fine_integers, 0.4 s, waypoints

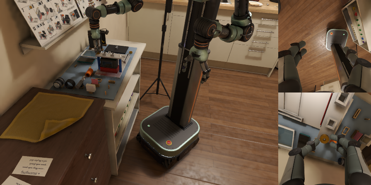R 404 -397 175, 0 0 -100, 46 89 0, 27, tips 0 -22 145, 12 22 146, -12 21 146. L 252 252 254, 0 0 -100, 0 -100 0, 100, tips 0 60 146, 12 -58 147, -12 -58 147. Base. Camera 992 671 789, -52 -57 -63, -75 66 2
40427,-39715,17505,-7348,-30527,-54,2668,0,-2226,14537,1152,2187,14644,-1151,2119,14619,25232,25168,25407,-31402,-2,35,10019,0,5952,14568,1152,-5777,14680,-1152,-5777,14680,0,0,0

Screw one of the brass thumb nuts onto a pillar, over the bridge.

40546,-40199,15833,-7650,-30513,-79,1899,0,-1841,14552,1151,1830,14659,-1152,2000,14626,25229,25170,25404,-31399,-2,32,10043,0,5866,14535,1151,-5767,14699,-1151,-5767,14699,-1,-8,-1
